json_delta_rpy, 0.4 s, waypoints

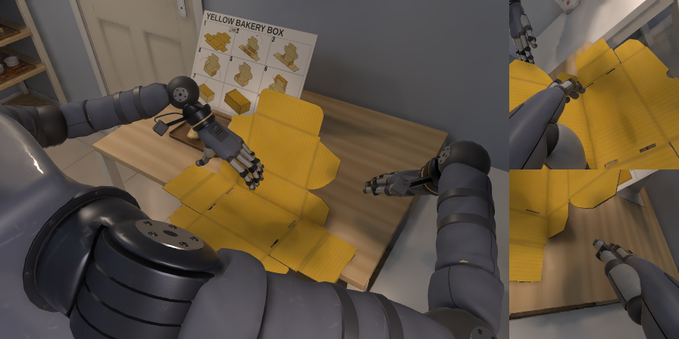R 578 -331 875, -7 -9 -99, 58 81 -11, 29, tips 56 104 74, 27 144 97, 4 153 102, -18 145 97, -40 122 87. L 496 58 865, 0 -1 -100, -2 100 -1, 96, tips 15 34 109, 21 -127 109, 4 -128 111, -13 -128 107, -30 -121 89. Base. Camera -24 -417 1500, 60 45 -66, 56 -82 -5

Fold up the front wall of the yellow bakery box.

{"right": {"position": {"x": -82.8, "y": 13.5, "z": -9.0}, "rotation": {"roll": -3.5, "pitch": 3.2, "yaw": -4.7}, "thumb": {"thumb_x": 0.1, "thumb_y": 0.2, "thumb_z": 0.1}, "index": {"index_x": -0.1, "index_y": 0.0, "index_z": 0.0}, "middle": {"middle_x": 0.0, "middle_y": -0.4, "middle_z": 0.2}, "little": {"little_x": -0.5, "little_y": 1.8, "little_z": -2.7}}, "left": {"position": {"x": -0.4, "y": -0.1, "z": 0.2}, "thumb": {"thumb_x": -0.2, "thumb_y": -12.9, "thumb_z": 7.9}, "index": {"index_x": 0.0, "index_y": 20.9, "index_z": 14.1}, "middle": {"middle_x": 0.0, "middle_y": 21.6, "middle_z": 14.1}, "ring": {"ring_x": 0.0, "ring_y": 20.9, "ring_z": 14.2}, "little": {"little_x": 1.2, "little_y": 20.0, "little_z": 15.5}}}
